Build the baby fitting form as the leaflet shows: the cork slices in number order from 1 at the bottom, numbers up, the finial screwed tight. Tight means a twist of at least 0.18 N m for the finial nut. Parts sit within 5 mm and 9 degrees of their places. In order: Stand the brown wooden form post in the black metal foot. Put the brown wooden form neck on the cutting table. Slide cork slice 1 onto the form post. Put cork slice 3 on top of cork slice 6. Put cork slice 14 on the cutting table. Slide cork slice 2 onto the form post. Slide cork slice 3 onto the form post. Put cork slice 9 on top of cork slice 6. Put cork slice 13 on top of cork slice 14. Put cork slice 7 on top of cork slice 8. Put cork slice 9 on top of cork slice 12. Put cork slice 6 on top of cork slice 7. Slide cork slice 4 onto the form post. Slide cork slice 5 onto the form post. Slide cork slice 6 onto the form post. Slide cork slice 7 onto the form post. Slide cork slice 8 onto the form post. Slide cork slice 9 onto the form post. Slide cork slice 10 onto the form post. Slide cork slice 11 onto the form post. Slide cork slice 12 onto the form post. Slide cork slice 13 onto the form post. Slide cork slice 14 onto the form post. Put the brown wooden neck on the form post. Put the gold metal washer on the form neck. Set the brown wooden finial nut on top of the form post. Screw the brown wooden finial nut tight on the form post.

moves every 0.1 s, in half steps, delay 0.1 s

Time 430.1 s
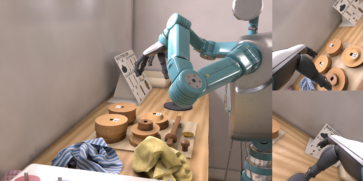C514 R534566670500600500412500547096t515488623i521606624m504606625e605550702 L518559561500600500588500453096t515512623i521394624m504394625e541556493

hold
B498504504
B494515514
B489528528
B484540540
B479548547
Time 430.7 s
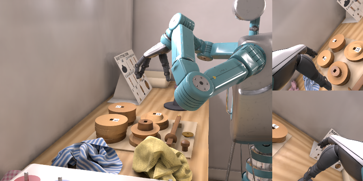C514 R528566654500600500409500542096t515488623i521606624m504606625e599550694 L519559545500600500591500458096t515512623i521394624m504394625e545556482

B477552550
B478551550
B481545545
B485536536
B490524524
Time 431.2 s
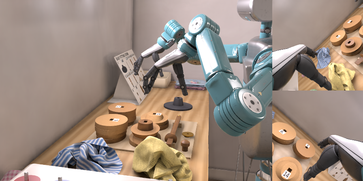C514 R516566602500600500403500525096t515488623i521606624m504606625e578550654 L526559492500600500597500475096t515512623i521394624m504394625e564556435

B496510510
hold
hold
hold
hold
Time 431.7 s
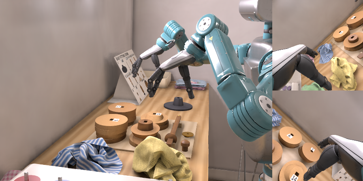C514 R515566595500600500403500522096t515488623i521606624m504606625e575550644 L529559486500600500597500478096t515512623i521394624m504394625e569557426

hold
hold
hold
hold
R514518484497500501500t500504501i500495501m500495500e505498509
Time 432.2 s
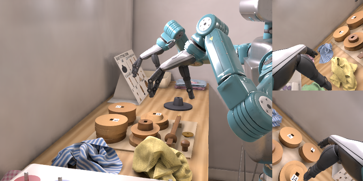C514 R515566594500600500402500522096t515488623i521606624m504606625e575550644 L529559485500600500598500478096t515512623i521394624m504394625e569556426

R530540467493500501500t500510501i500490501m500489500e509508510
R542554455490500502500t500511501i500488501m500488500
R547560449488502503500t500512500i500488500m500488500
R548564447488502503500t500512500i500489500m500488500
R548562447488500501500t500512500i500489500m500488500
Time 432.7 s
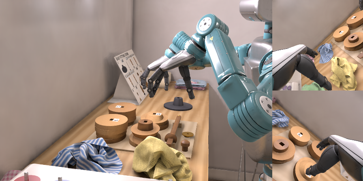C514 R524578584498600492403499523075t515501624i521591626m504592625e576555645 L529559485500600500598500478096t515512623i521394624m504394625e569556425

R548562445488500501500t500513500i500489500m500488500
R548564445488500503500t500504500i500498500m500499500
R548564447488500503500t501513499i500493499m500497499e510548483
R547562449488500501500t500501500i500497500m500496500e510544483
R540554454488502501500i500499500m500499500
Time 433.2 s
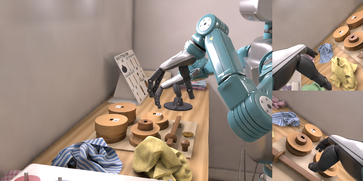C514 R537595569495598482403499523049t516517624i521579625m504582625e578569641 L529559485500600500598500478096t515512623i521394624m504394625e569556425

R531542464491502500500t500509499i500493500m500495500
R520522480496500500500t499500500i500499500m500498500
R507508494t500505500i500496500
Rt500495500i500503500
Rt500497500
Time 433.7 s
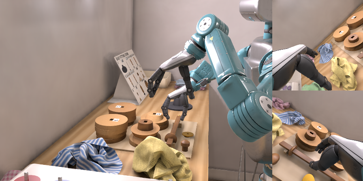C514 R543603562494597477403500524041t515520624i521575625m504577625e580576637 L529559485500600500598500478096t515512623i521394624m504394625e569556425

hold
hold
hold
R499500502
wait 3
R498528499
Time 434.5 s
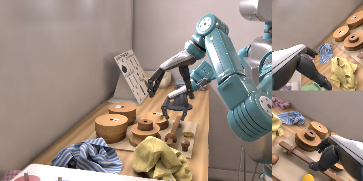C514 R543603563494597477403500524045t515517624i521577625m504577625e580576638 L529559485500600500598500478096t515512623i521394624m504394625e569556425

R498558499
R500566500
R500556500e517520505
R500534500e509508504
R500512500
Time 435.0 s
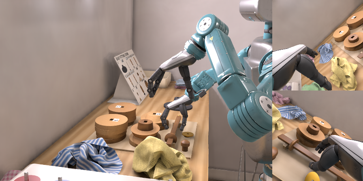C514 R542615562495597477403500524045t515517624i521577625m504577625e584581638 L529559485500600500598500478096t515512623i521394624m504394625e569556425

hold
hold
Rt500505500i500495500m500495500
hold
Ri500495500m500495500
Rt500504500i500495500m500495500
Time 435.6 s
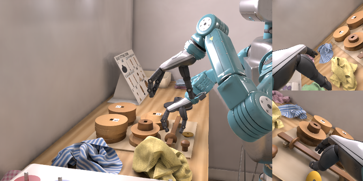C514 R542616562494597477403500524039t515520624i521574625m504574625e585581639 L529559485500600500598500478096t515512623i521394624m504394625e569556425

Rt500503500i500495500m500495500
Rt500503500i500495500m500495500
Rt500504500i500495500m500495500
Ri500495500m500495500
Rt500504500i500495500m500495500
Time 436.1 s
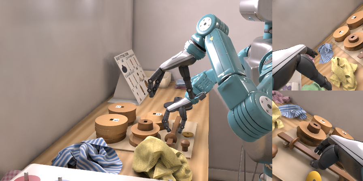C514 R542616562494597477403500524027t515524624i521567625m504566625e585581639 L529559485500600500598500478096t515512623i521394624m504394625e569556425

Rt500504500i500495500m500495500
Rt500504500i500495500m500495500
Rt500504500i500495500m500495500
Rt500501500i500499500m500499500
Rt500507498i500496498m500498498
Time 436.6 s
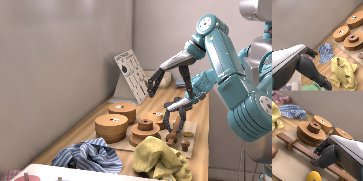C514 R542616562494597477403500524017t515528625i521560626m504560626e585581639 L529559485500600500598500478096t515512623i521394624m504394625e569556425

Rt501513496i500493497m500497498
Rt501517495i499490496m500495497
Rt501515496m500495498
Rt501515496i499490497m500494498
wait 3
R500474500
R499446502
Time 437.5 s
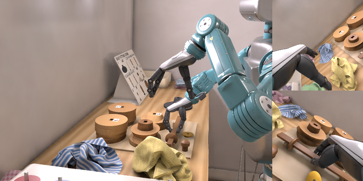C514 R542616562494597477403500524015t515530624i521560625m504560625e585581639 L529559485500600500598500478096t515512623i521394624m504394625e569556425

R494424515505492502500
R492416529511482505500e480442526
R488422543516476507500
R484436550521472507500
R485446553521470507500
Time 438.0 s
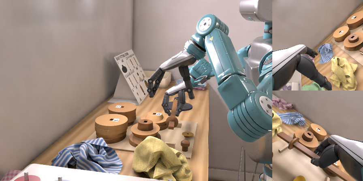C514 R541598568493598483401495513015t515530624i521560625m504560625e581570643 L529559485500600500598500478096t515512623i521394624m504394625e569556425

R486450555520470509500
R490452557520470509500
R492454558519470511500
R493454556517470510500
R494458558517470512500
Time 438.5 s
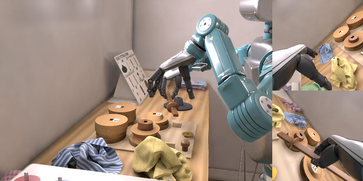C514 R537584584487599499402487484015t515530624i521560625m504560625e587558657 L529559485500600500598500478096t515512623i521394624m504394625e569556425

R496460559518470514500
R499462561518470514500
R501462562516470514500
R503464563516470514500
R507468564517470516500e579472539
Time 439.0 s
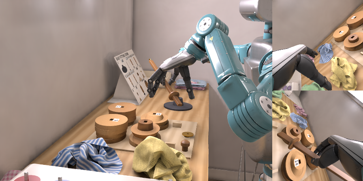C514 R536574600474596509413480455015t515530624i521560625m504560625e602550670 L529559485500600500598500478096t515512623i521394624m504394625e569556425

R508472565516470518500e587474536
R510474566514470517500
R512476567514470517500
R514480567515472520500
R516482568514472522500
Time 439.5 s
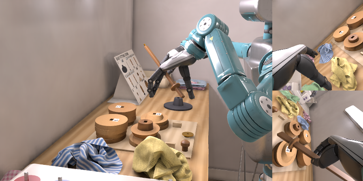C514 R538566617456589512433476430015t515530624i521560625m504560625e624544678 L529559485500600500597500478096t515512623i521394624m504394625e569557425

R518484569514472522500
R522488569514474522500
R524492570514474522500
R526494570515474524500
R527496571515474524500
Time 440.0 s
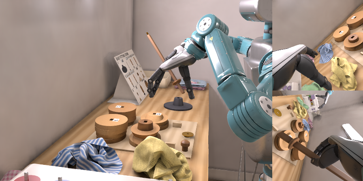C514 R542561636436576510457475413015t515530624i521560625m504560625e647539679 L529559485500600500598500478096t515512623i521394624m504394625e569557425

R529498572515476524500
R532502571515476526500
R533504569514478528500
R535506570516478529500
R536510571516480529500
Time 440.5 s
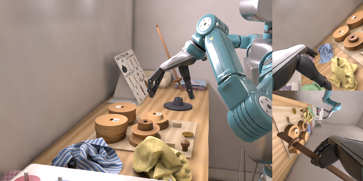C514 R550561655419558503483480404015t515530624i521560625m504560625e661536676 L529559485500600500598500478096t515512623i521394624m504394625e569557425

R539512570517480530500e523520493
R541516571517482530500e518534495
R543522571517484530500e512544497
R542530569516486527500e503546497 Le499500502
R531544549513490521500e497540497
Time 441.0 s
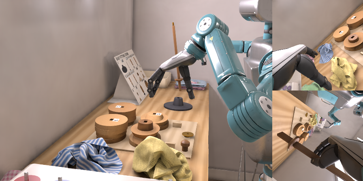C514 R560563674406534494504493400015t515530624i521560625m504560625e667542674 L529559485500600500597500478096t515512623i521394624m504394625e569557425

R516550527506494511500e491528500
R506534511e496514500
Re497504501
R501502498501500498500
R498500499
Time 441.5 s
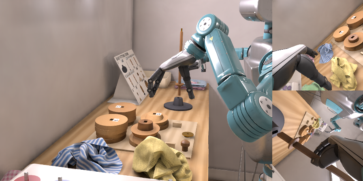C514 R564572681403524491509499400015t515530624i521560625m504560625e666549673 L529559485500600500598500478096t515512623i521394624m504394625e569557426

hold
R500506500502500501500e498510499
R502512501504500502500e499522497
R499514502504500502500e500526496
R498514499504500502500e496520498
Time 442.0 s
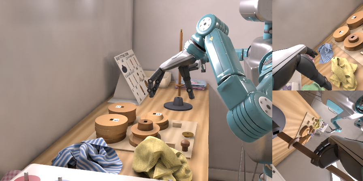C514 R564573681403524491510500400015t515530624i521560625m504560625e666551673 L529559485500600500598500478096t515512623i521394624m504394625e569557426

R498512499t500515496e498510499
R500510500e498510499
R502510501e498510499
R500510500e499514497
R500512500e496510500
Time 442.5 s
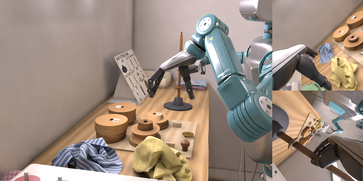C514 R564576681403524491510502400015t515530624i521560625m504560625e666555673 L529559485500600500598500478096t515512623i521394624m504394625e569557426

R500512500e498508499
R500510500e499512497
R500512500e499512497
R500510500e496514498
R500512500e496512498
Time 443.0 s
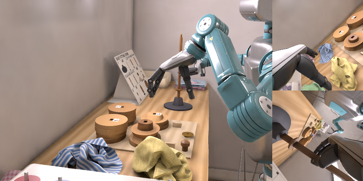C514 R564579681403524491509502400015t515530624i521560625m504560625e666558672 L529559485500600500598500478096t515512623i521394624m504394625e569557426

R500510500e496512498
R502512501e498508499
R502512501e498508499
R500512500e496512498
R500510500e497514497
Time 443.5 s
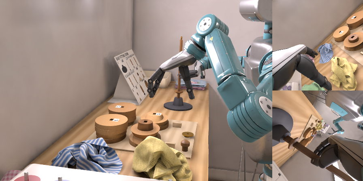C514 R564583681403524491510502400015t515530624i521560625m504560625e665561671 L529559485500600500598500478096t515512623i521394624m504394625e569557426

R500510500e496512498
R500512500e496510498
R500512500e497514497
R500510500
R500508500
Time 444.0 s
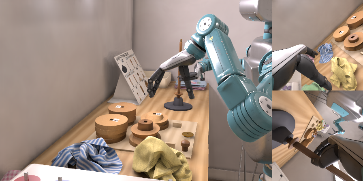C514 R564586681403524491510502400015t515530624i521560625m504560625e664564671 L529559485500600500598500478096t515512623i521394624m504394625e569557426

hold
R500500500
hold
hold
hold
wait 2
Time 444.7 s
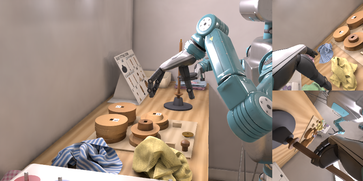C514 R564586681403524491510502400015t515530624i521560625m504560625e664564670 L529559485500600500598500478096t515512623i521394624m504394625e569557426

Ri500491497
Rt500505499i501505500m500501499
Rt499481502i501533499m500522501
Rt501454496i501555491m500550495
Rt501440486i500559484m500562485
Rt500454484m501546485
Rt499473484i499517490
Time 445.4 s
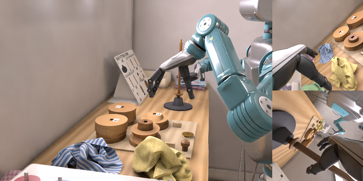C514 R564586681403524491510502400096t515492623i522609620m504604623e664564670 L529559485500600500598500478096t515512623i521394624m504394625e569557426

Rt500488491i500508494m500510494
Rt501494495i500505496m500506496
Rt501497497
hold
hold
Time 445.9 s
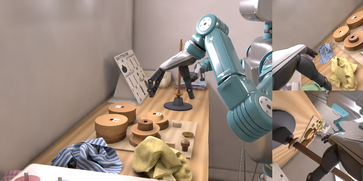C514 R564586681403524491510502400096t515464607i521629607m504630609e664564670 L529559485500600500598500478096t515512623i521394624m504394625e569557426

hold
hold
hold
hold
R527482503502502495500t500503503i500497503m500496503
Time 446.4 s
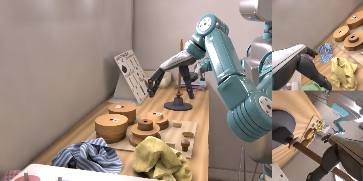C514 R564586681403524491510502400096t515464606i521630607m504631608e664564670 L529559485500600500598500478096t515512623i521394624m504394625e569557426

R550464507505504485500t500509508i500491508m500490508
R545458507509508475500t500512510i500488510m500487510
R524460504511510470500t500511508i500487510m500488509
R510464502513512466500t500508505i500486509m500488508
R504466500513512466500t500505503i500486508m500488507
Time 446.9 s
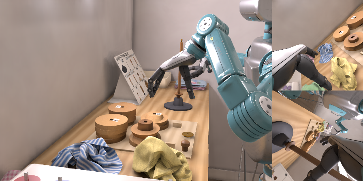C514 R572579682408539498505507400096t515474615i521619616m504619618e671560669 L529559485500600500598500478096t515512623i521394624m504394625e569557426

R502466496513514466500t500504502i500486506m500488505
R500468491513518466500t500503502i500486504m500488503
R497472488514520469500t500505503i500489502m500489501
R495474482513522471500t500508504m500494500
R493474477512524473500t500509504i500497500m500495500
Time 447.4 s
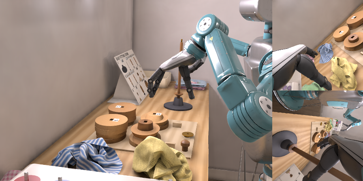C514 R574571682425564517494519402096t515481620i521598626m504601625e670552671 L529559485500600500598500478096t515512623i521394624m504394625e569557426

R489476471513526475500t500512503m500496500
R485480465514528478500t500511502
R483482460513530480500
R478486451512532483500i500499500
R475490443511534485500t500506501i500495500m500498500
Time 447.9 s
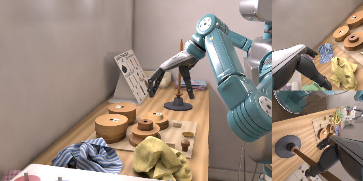C514 R571566674449575542477535409083t516497624i521595626m504595625e664545675 L529559485500600500598500478096t515512623i521394624m504394625e569557426

R472496435509536489500t500502500i499500500m500499500
R468498429505538493500i500501500m500501500
R464502423503538497500m500501500
R461506419503538499500
R458508416499540502500e394452497 Le500502500
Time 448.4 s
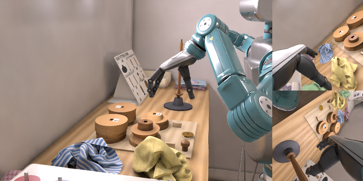C514 R564564658473574561452545425080t516500624i521594626m504594625e646536679 L529559485500600500598500478096t515512623i521394624m504394625e569557426

R456512413496540505500
R455512410492538508500
R455518408490538507500
R455518410490538509500
R455520410489536510500e393474446
